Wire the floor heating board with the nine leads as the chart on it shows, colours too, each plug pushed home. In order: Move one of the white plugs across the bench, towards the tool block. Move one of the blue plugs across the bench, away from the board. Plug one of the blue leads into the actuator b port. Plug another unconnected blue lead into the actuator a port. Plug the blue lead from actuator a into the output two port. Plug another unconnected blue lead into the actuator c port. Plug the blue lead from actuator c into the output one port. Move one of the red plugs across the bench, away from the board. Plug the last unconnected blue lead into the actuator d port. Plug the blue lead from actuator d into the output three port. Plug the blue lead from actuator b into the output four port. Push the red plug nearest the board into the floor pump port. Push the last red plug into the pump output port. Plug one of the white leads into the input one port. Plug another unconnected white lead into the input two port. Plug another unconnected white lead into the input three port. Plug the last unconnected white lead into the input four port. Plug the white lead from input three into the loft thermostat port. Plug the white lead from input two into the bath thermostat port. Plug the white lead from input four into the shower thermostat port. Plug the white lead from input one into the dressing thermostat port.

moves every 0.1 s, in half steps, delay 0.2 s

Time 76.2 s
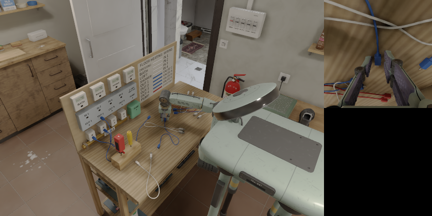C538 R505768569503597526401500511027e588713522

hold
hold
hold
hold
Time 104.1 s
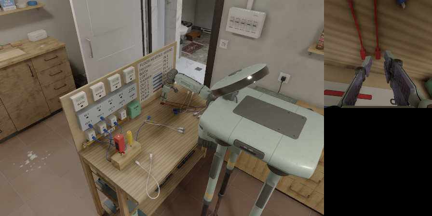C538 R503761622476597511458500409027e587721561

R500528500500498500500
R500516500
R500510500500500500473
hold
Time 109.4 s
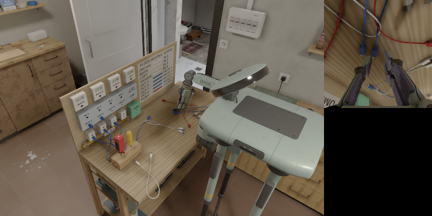C538 R532755595476597492529499404028e618702542

R490522519503514501500e492506507
hold
R500502500
hold
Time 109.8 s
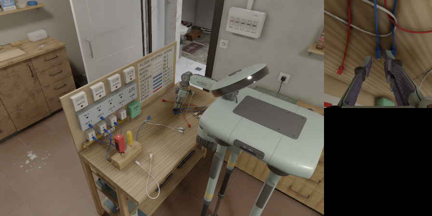C538 R528760603474597497509500400028e612703547

R500504500
R502522499500494500500
R501540497500490500500
R499540498
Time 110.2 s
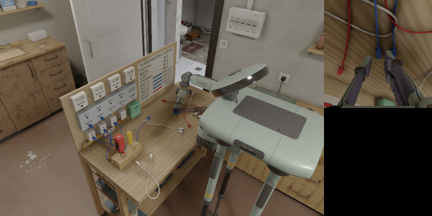C538 R528761603474597498510500400028e613703546

R500528500500498500500
R500516500e500500500
R500508500500500500473
R500504500
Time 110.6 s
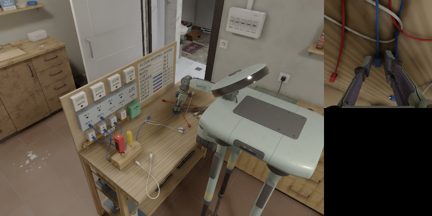C538 R528769603474597496514500401028e613708547

hold
hold
hold
hold
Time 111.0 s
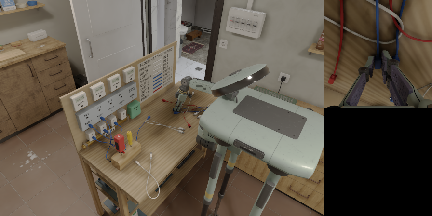C538 R528769603474597496514500401014e613707547

R500494500
R500470500
R499440503499504503500
R498412508499518514500e515472482
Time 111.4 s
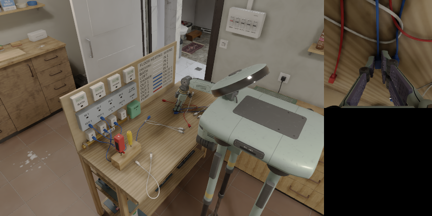C538 R528768603474597496514500401014e613707547

R495390512499530531500e531476470
R494380517501540546500e550496459
R491374524505548557500e563514449
R492376526512554565500e570522438
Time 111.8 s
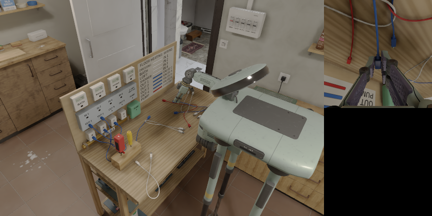C538 R527744606455589504492501400014e619702541

R494374529521558569500e573522427
R497382527529558562500e562502424
R501386525533558557500e547466422
R501404518531548545500e525428428
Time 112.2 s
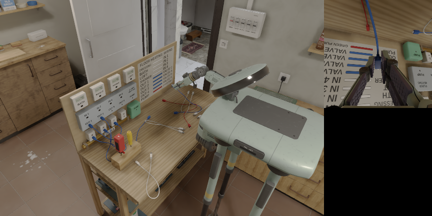C538 R526720611430562535456501410014e630704531

R501430509524534530500e505424446
R499448505519526521500e501464474
R499454505519524517500e507528508
R500450507519526517500e507576535
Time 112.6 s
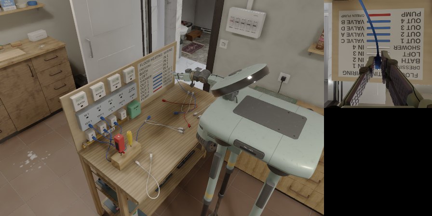C538 R526700615434530569428501431014e636691516

R503434512522536517500e492588558
R508404518529554518500e462568582
R513378518530566515500e434508589
R516368512518568508500e414426571
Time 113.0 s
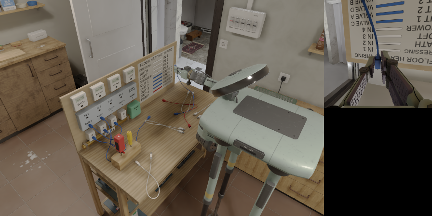C538 R526689617449513585414501448014e636703523

R516374507506564503500
R518372503503562501500e390406553
R519372501502558499500e381446562
R521378497499552498500e383456550
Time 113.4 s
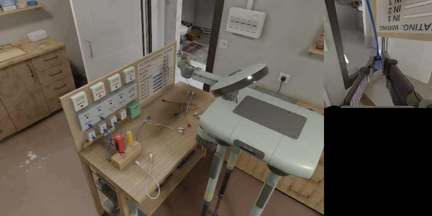C538 R530657619500500600400500500013e613689541

R524376493499544498500e395454531
R527378491500530500500e417462516
R531380494502518499500e434474510
R531384498e444480507
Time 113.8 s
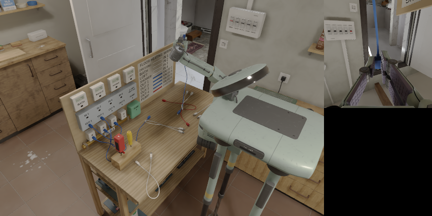C538 R535633619529500596404499529013e595682547

R530396503501502497500e447486508
R526422508e456488505
R517454509e473494502
R506480506
